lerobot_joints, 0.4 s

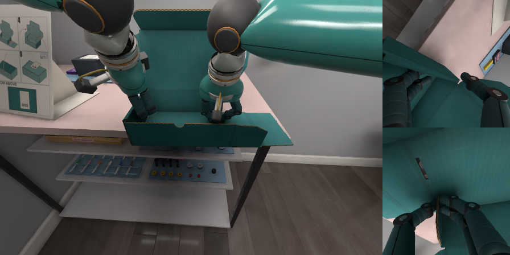R joints 64 30 -60 92 37 -86 -12, 536 -69 820, 42 -5 -91, 17 98 3, 0, tips 0 -21 144, 12 -6 141, -12 -6 143. L joints 89 46 -94 108 44 -77 -51, 530 136 876, 58 17 -80, 63 53 57, 58, tips 0 37 145, 12 -41 147, -12 -36 147. Torso joints 480. Base. Head 0 38. Camera 193 0 1047, 79 0 -62, 0 -100 0
{"right_j1.pos": 63.5, "right_j2.pos": 30.1, "right_j3.pos": -59.7, "right_j4.pos": 91.8, "right_j5.pos": 37.5, "right_j6.pos": -86.1, "right_j7.pos": -12.1, "right_grip.pos": 0, "right_thumb_x.pos": 0.0, "right_thumb_y.pos": -21.3, "right_thumb_z.pos": 144.1, "right_index_x.pos": 11.5, "right_index_y.pos": -6.3, "right_index_z.pos": 141.3, "right_middle_x.pos": -11.5, "right_middle_y.pos": -5.5, "right_middle_z.pos": 143.4, "left_j1.pos": 89.3, "left_j2.pos": 46.4, "left_j3.pos": -93.9, "left_j4.pos": 108.5, "left_j5.pos": 44.2, "left_j6.pos": -77.1, "left_j7.pos": -50.5, "left_grip.pos": 46, "left_thumb_x.pos": 0.0, "left_thumb_y.pos": 36.7, "left_thumb_z.pos": 145.2, "left_index_x.pos": 11.5, "left_index_y.pos": -41.0, "left_index_z.pos": 147.1, "left_middle_x.pos": -11.5, "left_middle_y.pos": -36.0, "left_middle_z.pos": 146.6, "t1.pos": 479.8, "forward.pos": 0.0, "left.pos": 0.0, "turn_left.pos": 0.0, "pan.pos": 0.0, "tilt.pos": 38.1}

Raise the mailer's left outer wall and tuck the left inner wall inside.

{"right_j1.pos": 62.6, "right_j2.pos": 30.1, "right_j3.pos": -60.3, "right_j4.pos": 90.9, "right_j5.pos": 37.1, "right_j6.pos": -84.6, "right_j7.pos": -12.4, "right_grip.pos": 0, "right_thumb_x.pos": 0.0, "right_thumb_y.pos": -10.7, "right_thumb_z.pos": 141.5, "right_index_x.pos": 11.5, "right_index_y.pos": -9.5, "right_index_z.pos": 141.6, "right_middle_x.pos": -11.5, "right_middle_y.pos": -8.1, "right_middle_z.pos": 142.1, "left_j1.pos": 91.0, "left_j2.pos": 46.7, "left_j3.pos": -95.6, "left_j4.pos": 108.4, "left_j5.pos": 44.6, "left_j6.pos": -75.2, "left_j7.pos": -58.0, "left_grip.pos": 34, "left_thumb_x.pos": 0.0, "left_thumb_y.pos": 37.0, "left_thumb_z.pos": 145.2, "left_index_x.pos": 11.5, "left_index_y.pos": -28.3, "left_index_z.pos": 146.0, "left_middle_x.pos": -11.5, "left_middle_y.pos": -36.2, "left_middle_z.pos": 146.7, "t1.pos": 478.6, "forward.pos": 0.0, "left.pos": 0.0, "turn_left.pos": 0.0, "pan.pos": 0.0, "tilt.pos": 38.0}
